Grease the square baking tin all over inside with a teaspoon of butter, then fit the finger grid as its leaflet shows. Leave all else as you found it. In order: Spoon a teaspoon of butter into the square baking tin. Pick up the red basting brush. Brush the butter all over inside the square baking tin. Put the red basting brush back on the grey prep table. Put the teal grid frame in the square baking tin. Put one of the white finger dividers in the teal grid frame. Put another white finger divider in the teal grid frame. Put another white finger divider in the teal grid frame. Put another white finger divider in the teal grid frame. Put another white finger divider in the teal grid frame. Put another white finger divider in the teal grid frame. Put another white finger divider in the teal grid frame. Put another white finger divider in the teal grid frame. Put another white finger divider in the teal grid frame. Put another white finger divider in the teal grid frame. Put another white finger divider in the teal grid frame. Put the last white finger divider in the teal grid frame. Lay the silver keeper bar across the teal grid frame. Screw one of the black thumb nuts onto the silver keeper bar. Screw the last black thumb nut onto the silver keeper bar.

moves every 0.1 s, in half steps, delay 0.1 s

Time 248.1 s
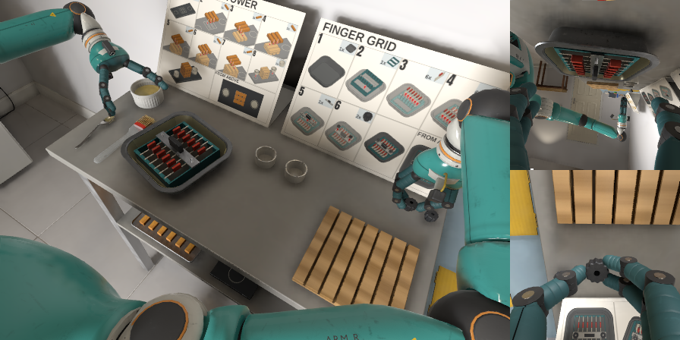C551 R581623331500600500410500544016t500483645i512517647m488515646e556579262 L433616398563549439567506574126t500575646i512427646m488427646e350587374

R391490532499442499500t500512496m500493498e497492508 L548526452
R380496535500436500500 L535524465
R376496537501434501500t500513495i500487495m500492497 L524516476
R374498535499434501500t500512496i500489496m500493498 L513508487
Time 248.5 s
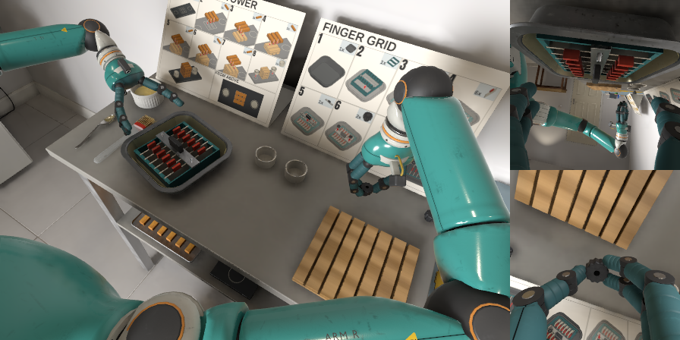C551 R557621338501600500400501500016t500483645i512517647m488516646e556578264 L442620388563549439567506574126t500575646i512427646m488427646e349587374

R376498537500434500500t500512495i500488495m500492497
R376496537500434500500t500510496i500490496m500494498e491500562
R376496537499434501500e486500574
R376496537500434503500e480504582
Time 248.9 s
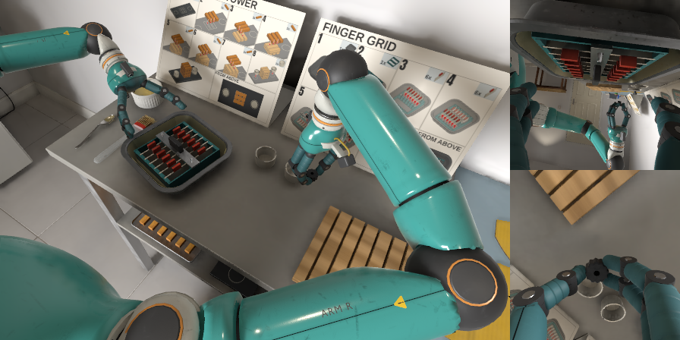C551 R530620346501600500412501452016t500483645i512517647m488516646e555579276 L443621387563549439567506574126t500575646i512427646m488427646e349588374

R376498537501434501500e472504590 Le501492501
R376496537500434500500e463500593
R376496537500434500500
R376496537501434501500
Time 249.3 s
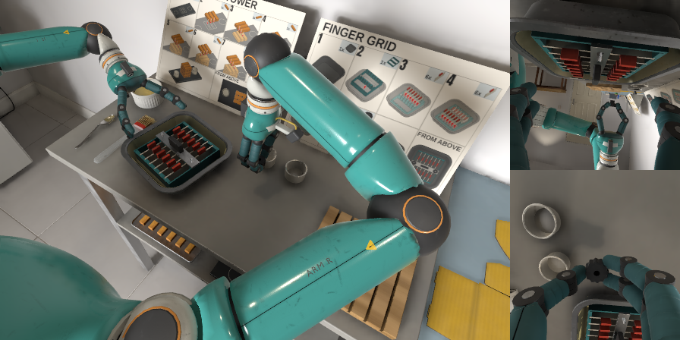C551 R502619355501600500447500415016t500483645i512517647m488516646e548579296 L443621387563549439567506574126t500575646i512427646m488427646e349587374

R376496537501434501500
R387498534500440500500e431496583
R401500528500448500500e436478561
R425506521501460501500e449482542 L500500500
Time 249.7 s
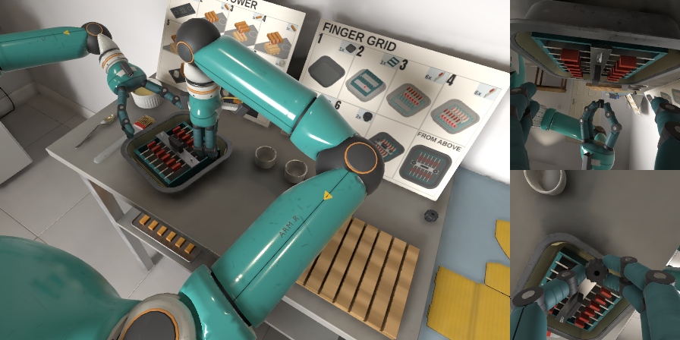C551 R476619362501600500492500400016t500483645i512517647m488516646e534580316 L443621387563549439567506574126t500575646i512427646m488427646e349587374

R448514516501472501500e465496530
R473526507501486501500
R490530504501496501500
R500522500
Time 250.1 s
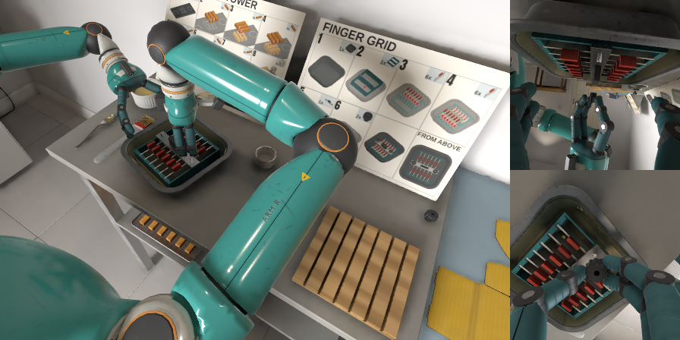C551 R466624365500600500510500401016t500483645i512517647m488516646e526579324 L443621387563549439567506574126t500575646i512427646m488427646e349587374

R500508500
hold
hold
R500506500 L501522501
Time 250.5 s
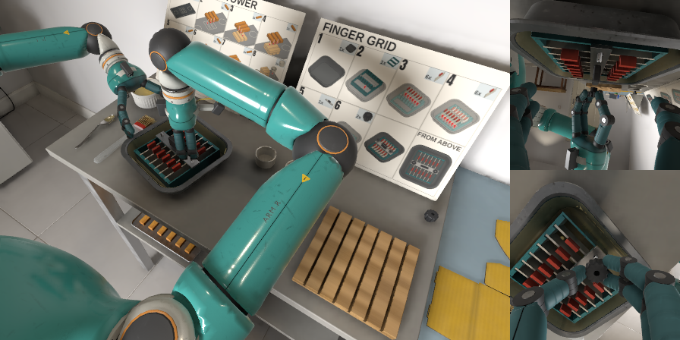C551 R466625365500600501510501401016t500483645i512517647m488516646e527580324 L443621387563549439567506574126t500575646i512427646m488427646e349587374

R501512501 L500544503
R501512501 L499552501
R500508500 L500548500
R500508500 L500540500
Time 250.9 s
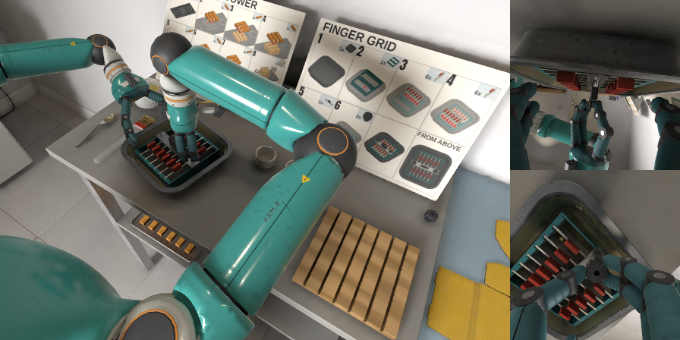C551 R466627365500600500510500400016t500483645i512517647m488516646e527581324 L443630388563549439567506574126t500575646i512427646m488427646e350591375

R500508500 L500530500
R500506500 L500516500
R500506500
R501508501
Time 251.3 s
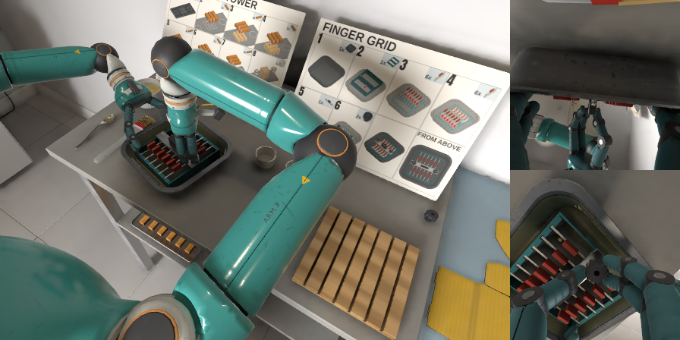C551 R466628365500600501510501400016t500483645i512517647m488516646e527581324 L443634388563548439567506574126t500575646i512426646m488427646e350594375

R500508503 Lt500499500i500502501
R499508501t500511495i500489496
R500510500t500513495i500487496m500492498
Rt500515494i500486495m500491497
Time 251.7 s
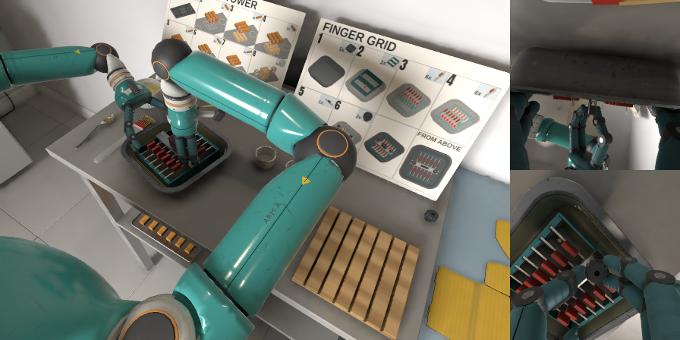C551 R466629365500600501510501400016t500483645i512517646m488515646e527582324 L443634388563549439567506574126t500574645i512426646m488427646e350594375

Rt500517493i500484494m500489496
Ri500483494 Lt500499500i500503501
hold
Rm500490497 Li500503502
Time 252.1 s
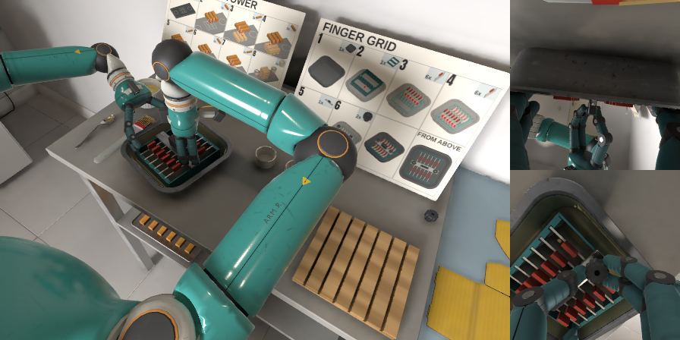C551 R466629365500600501510501400015t500484645i512517646m488515645e527582324 L443634388563549439567506574126t500574645i512426646m488427646e350594375

R499500501
R499492501
hold
R501496501t500511496i500487495m500494498 Li500504501
